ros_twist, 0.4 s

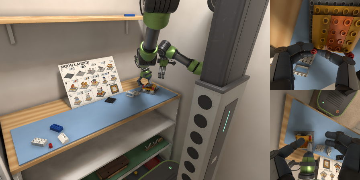R 361 -167 172, 0 0 -100, -52 85 0, 49, tips 0 -34 130, 12 32 131, -12 32 131. L 511 -125 45, 13 7 -99, -90 -40 -14, 7, tips 0 12 128, 12 -11 127, -12 -11 130. Base. Camera -396 727 626, 69 -58 -44, -63 -77 3

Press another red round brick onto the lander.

right_twist: {linear: {x: -0.001, y: 0.000, z: 0.000}, angular: {x: 0.00, y: 0.00, z: 0.00}}
right_gripper: {position: 0.049}
right_thumb: {thumb_x: 0.000, thumb_y: 0.000, thumb_z: 0.000}
right_index: {index_x: 0.000, index_y: 0.000, index_z: 0.000}
right_middle: {middle_x: 0.000, middle_y: 0.000, middle_z: 0.000}
left_twist: {linear: {x: 0.015, y: 0.006, z: 0.054}, angular: {x: -0.09, y: 0.15, z: 0.00}}
left_gripper: {position: 0.009}
left_thumb: {thumb_x: 0.000, thumb_y: 0.003, thumb_z: 0.000}
left_index: {index_x: 0.000, index_y: 0.000, index_z: 0.000}
left_middle: {middle_x: 0.000, middle_y: -0.003, middle_z: 0.000}
cmd_vel: {linear: {x: 0.000, y: 0.000}, angular: {z: 0.000}}
